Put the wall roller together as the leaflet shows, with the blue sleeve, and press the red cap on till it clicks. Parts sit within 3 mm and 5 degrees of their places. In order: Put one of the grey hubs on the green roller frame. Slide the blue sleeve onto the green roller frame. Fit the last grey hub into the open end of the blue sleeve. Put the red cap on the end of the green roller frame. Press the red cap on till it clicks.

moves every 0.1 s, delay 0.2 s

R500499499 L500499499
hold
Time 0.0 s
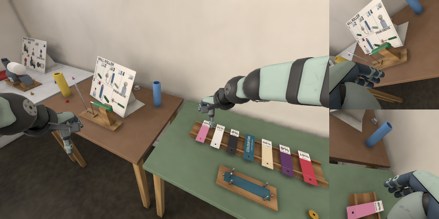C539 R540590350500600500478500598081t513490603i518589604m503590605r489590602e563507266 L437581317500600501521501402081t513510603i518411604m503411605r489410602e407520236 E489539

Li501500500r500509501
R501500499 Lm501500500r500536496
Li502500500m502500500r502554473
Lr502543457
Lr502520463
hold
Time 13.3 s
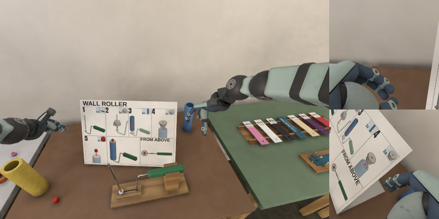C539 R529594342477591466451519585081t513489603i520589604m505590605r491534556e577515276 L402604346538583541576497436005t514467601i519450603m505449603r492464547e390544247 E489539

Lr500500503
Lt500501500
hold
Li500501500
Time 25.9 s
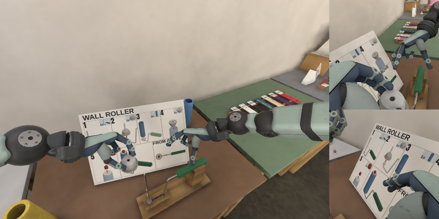C539 R515601318451572452428497569081t513489603i520589604m505590605r491534556e595529281 L481583300563574478469498405028t512483604i520443605m505440605r492463547e394533236 E489539

R496500491501499502500 L504510497
L500503499
R500499498 Lt501490499
hold
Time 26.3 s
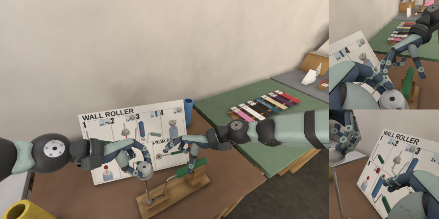C539 R513602312448570451426492567081t513489603i520589604m505590605r491534556e597530281 L489586298563574477467498405029t512483604i519443605m505440605r492463547e397531242 E489539

hold
hold
L499500499
R499499498 L499500499
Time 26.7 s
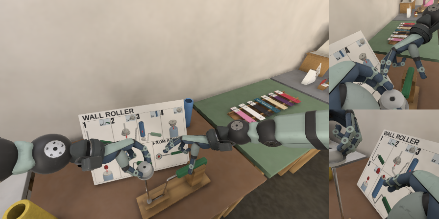C539 R513602312448570451426492567081t513489603i520589604m505590605r491534556e598530281 L489586298563574477467499405029t513483605i519443604m505440605r492463547e397531242 E489539

L499500499
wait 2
L500500499
L500502499
L499504499500500499500
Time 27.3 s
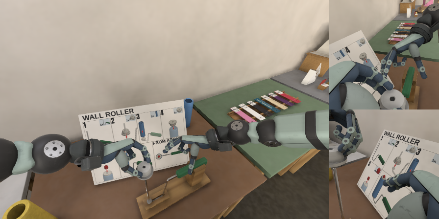C539 R513602312448570451426492567081t513489603i520589604m505590605r491534556e598530281 L489587298563574477467499405029t513483605i519443604m505440605r492463547e397531242 E489539

L499505499
L499505499500500499500
L499505499
L500505499
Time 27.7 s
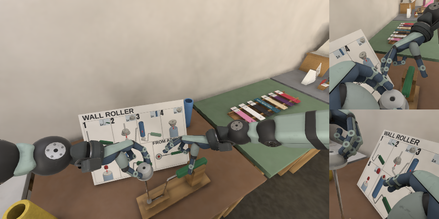C539 R513602312448570451426492567081t513489603i520589604m505590605r491534556e598530281 L489588299564573477467499405029t513483605i519443604m505440605r492463547e397532243 E489539

L500505499
L500505499
L500505499
hold
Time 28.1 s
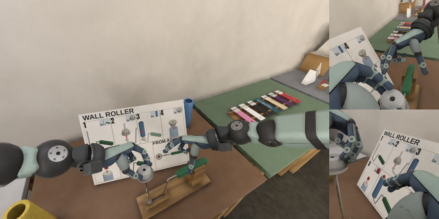C539 R513602312448570451426492567081t513489603i520589604m505590605r491534556e598530281 L488591299564573477467499405029t513483605i519443604m505440605r492463547e396533244 E489539

L500501499
hold
Lt499490498
hold
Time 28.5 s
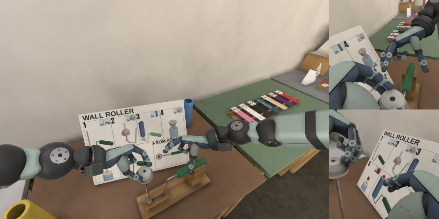C539 R513602312448570451426492567081t513489603i520589604m505590605r491534556e598530281 L488592299564573477467499405029t513483605i519443604m505440605r492463547e396534245 E489539

L500506498
L500514498
L500523499
L500530499
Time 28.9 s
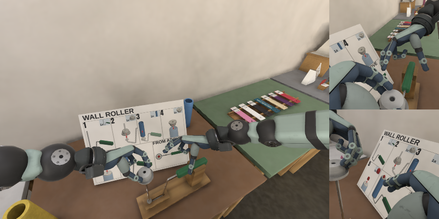C539 R513602312448570451426492567081t513489603i520589604m505590605r491534556e598530281 L488594299564573477467499405029t512483605i519443604m505440605r492463547e396534245 E489539

L500535499
L500538498500500500500
L500540498
L499539499
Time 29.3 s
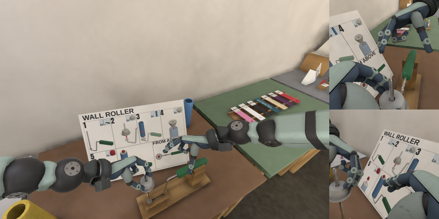C539 R513602312448570451426492567081t513489603i520589604m505590605r491534556e598530280 L488609299564573477467499406029t512483605i519443604m505440605r492463547e396539252 E489539

L499539499
L500539498
L500535498
L500530498t502490498
